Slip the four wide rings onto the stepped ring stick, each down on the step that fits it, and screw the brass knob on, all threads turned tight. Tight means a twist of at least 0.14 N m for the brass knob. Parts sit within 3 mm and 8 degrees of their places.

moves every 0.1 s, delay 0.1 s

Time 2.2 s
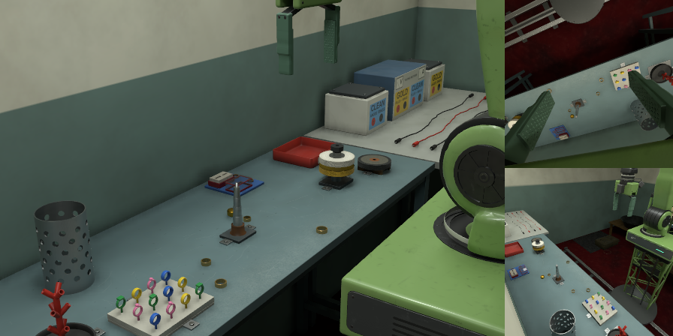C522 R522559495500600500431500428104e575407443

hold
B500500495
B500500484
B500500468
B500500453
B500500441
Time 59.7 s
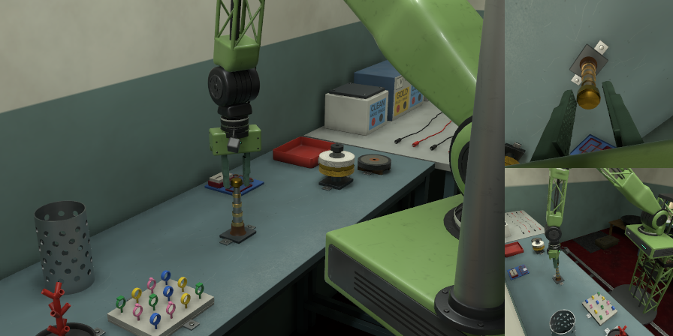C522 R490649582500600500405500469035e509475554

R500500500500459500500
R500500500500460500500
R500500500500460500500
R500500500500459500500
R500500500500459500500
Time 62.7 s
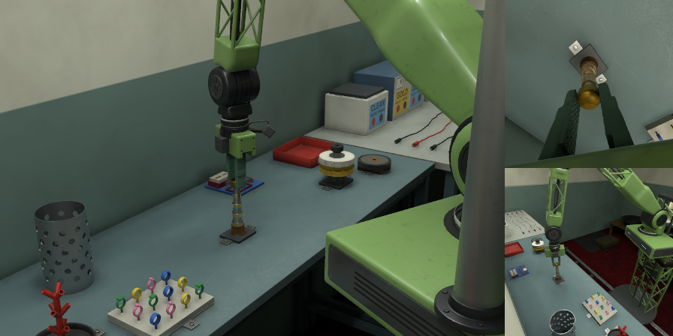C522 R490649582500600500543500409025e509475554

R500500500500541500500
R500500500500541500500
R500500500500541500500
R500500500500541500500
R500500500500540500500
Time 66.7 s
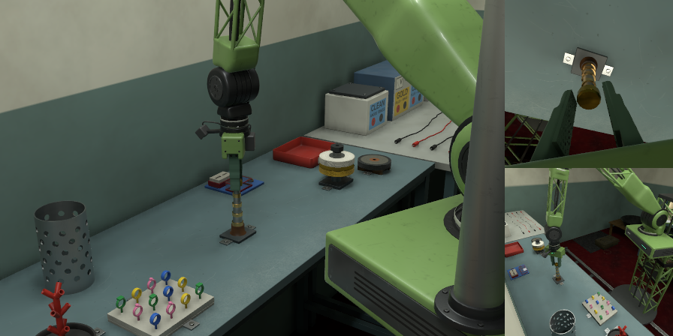C522 R490649582500600500510500600036e509475554

R500500500500460500500
R500500500500460500500
R500500500500459500500
R500500500499459500500
R500500500499459500500
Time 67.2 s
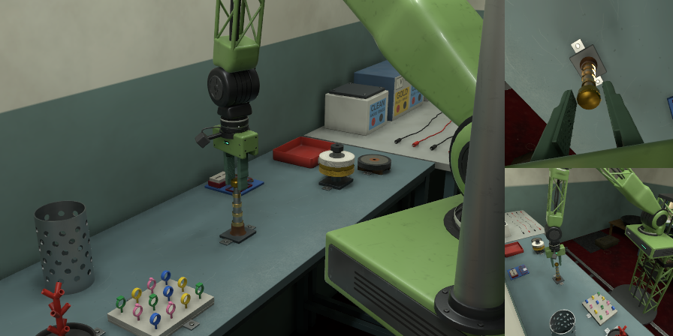C522 R490649582500600500432500573036e509475554

R500500500500460500500
R500500500500460500500
R500500500500459500500
R500500500500459500500
R500500500500460500500
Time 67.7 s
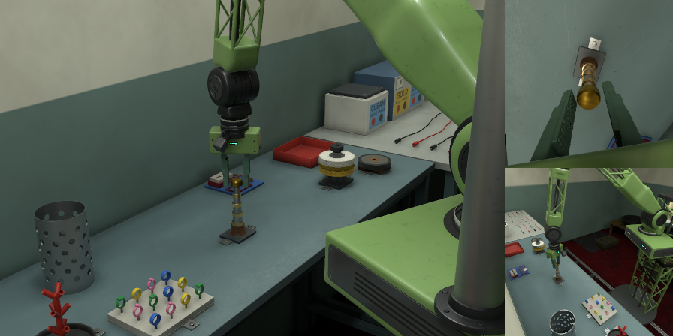C522 R490649582500600500400500505036e509475554

R500500500500460500500
R500500500500459500500
R500500500500459500500
R500500500500460500500
R500500500500460500500
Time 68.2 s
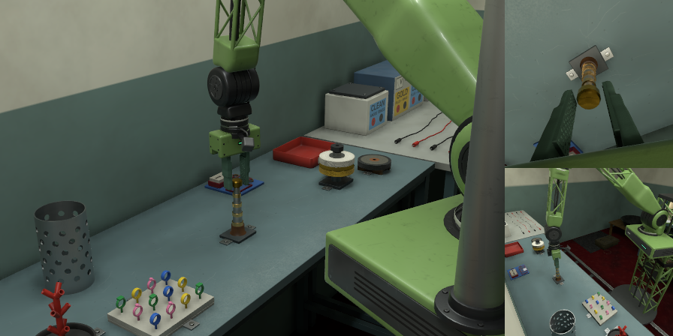C522 R490649582500600500419500441036e509475554

R500500500500459500500
R500500500500459500500
R500500500500459500500
R500500500500460500500
R500500500500460500500
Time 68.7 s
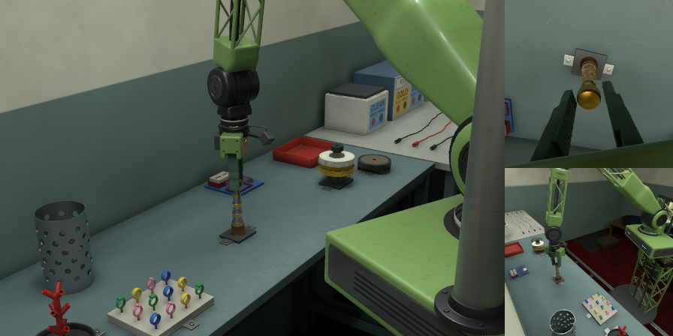C522 R490649582500600500491500400036e509475554

R500500500500459500500
R500500500500459500500
R500500500500460500500
R500500500500460500500
R500500500500459500500
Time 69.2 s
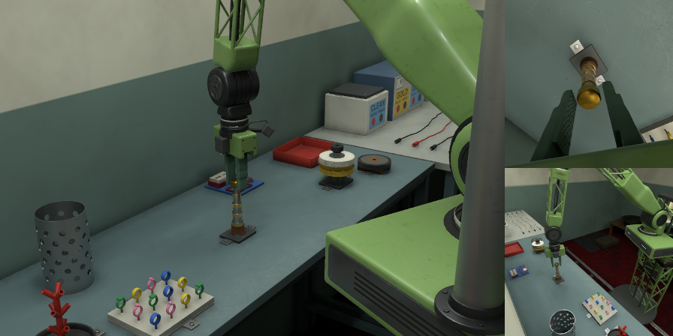C522 R490649582500600500562500421036e509475554

R500500500500459500500
R500500500500460500500
R500500500500460500500
R500500500500461500500
R500500500500472500500
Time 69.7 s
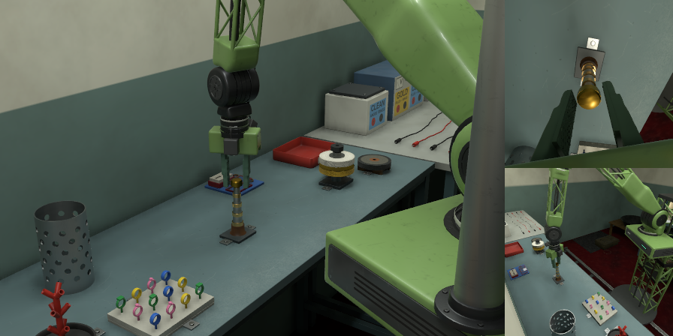C522 R490649582500600500599500486036e509475554

R500500500500486500482
R500500500500497500500
R500500500500505500500
R500500500500519500500
R500500500500533500500
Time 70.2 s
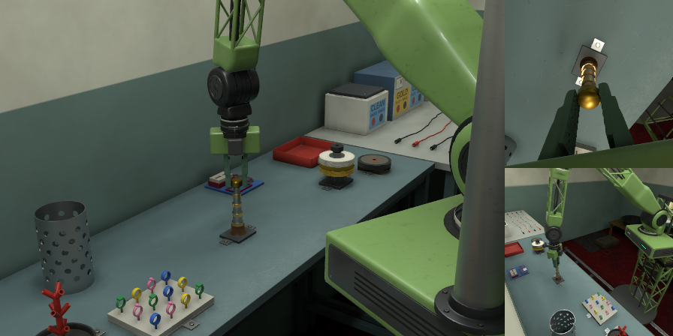C522 R490649582500600500600500498026e509475554

R500500500500540500500
R500500500500541500500
R500500500500541500500
R500500500500541500500
R500500500500541500500
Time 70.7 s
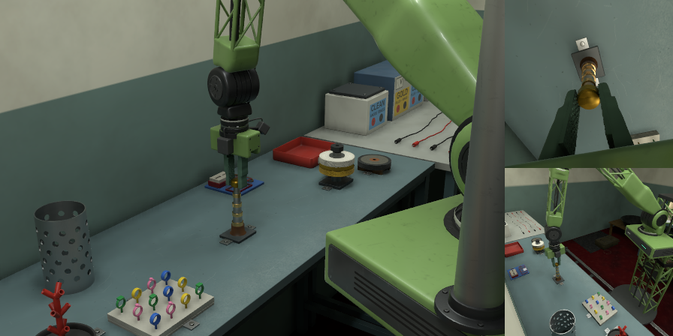C522 R490649582500600500572500431025e509475554

R500500500500541500500
R500500500500541500500
R500500500500541500500
R500500500500541500500
R500500500500540500500
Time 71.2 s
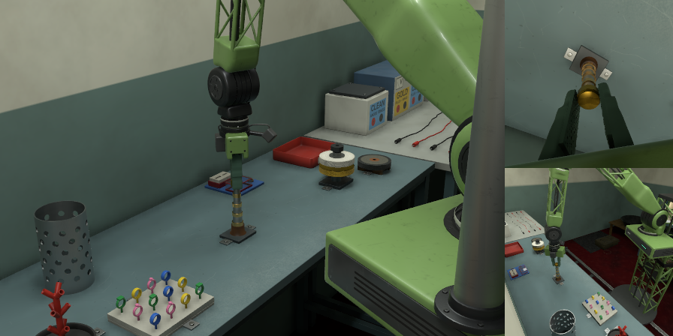C522 R490649582500600500504500400025e509475554

R500500500500540500500
R500500500500541500500
R500500500500541500500
R500500500500541500500
R500500500500541500500
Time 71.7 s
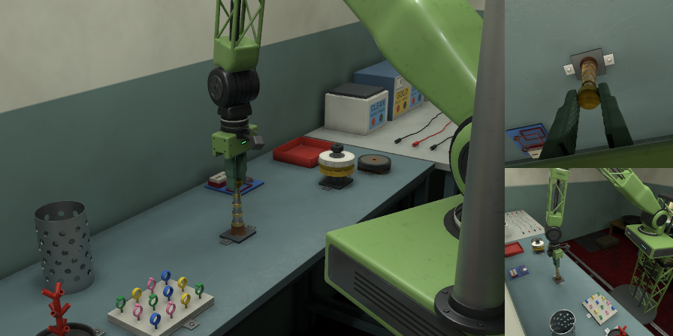C522 R490649582500600500434500425025e509475554

R500500500500541500500
R500500500500541500500
R500500500500541500500
R500500500500541500500
R500500500500541500500
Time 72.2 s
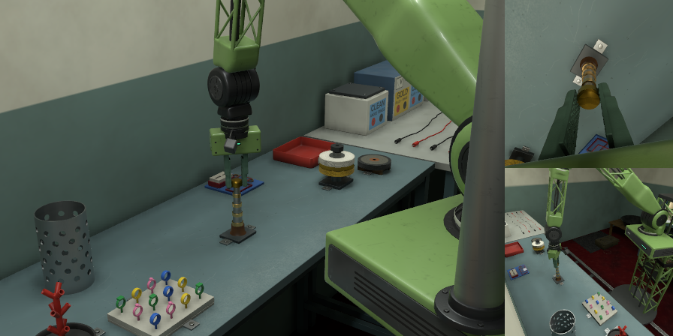C522 R490650582500600500400500493025e509476554

R500500500500541500500
R500500500500540500500
R500500500500540500500
R500500500500541500500
R500500500500541500500
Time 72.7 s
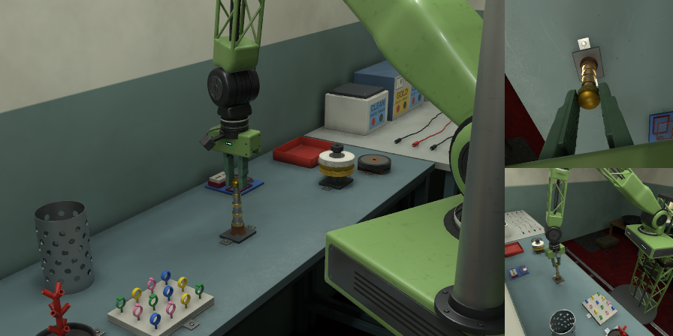C522 R490650582500600500423500564025e509476554

R500500500500541500500
R500500500500541500500
R500500500500541500500
R500500500500541500500
R500500500500541500500
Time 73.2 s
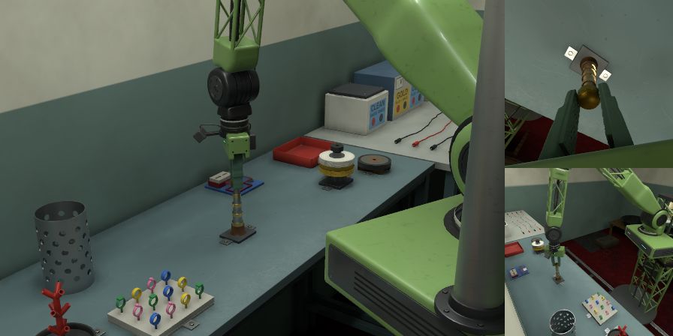C522 R490650582500600500489500599025e509476554

R500500500500541500500
R500500500500541500500
R500500500500541500500
R500500500500535500500
R500500500500520500500
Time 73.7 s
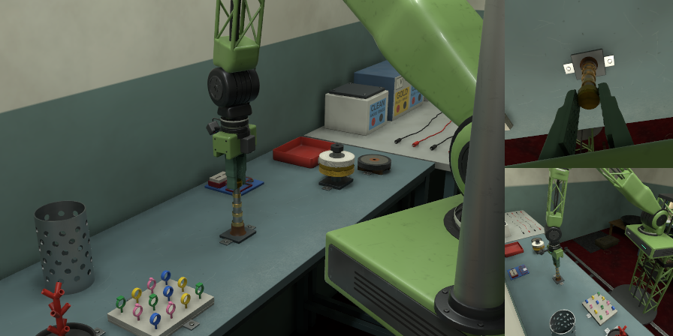C522 R490650582500600500561500580025e509476554

hold
hold
R500500500500498500510
R500500500500494500500
R500500500500480500500
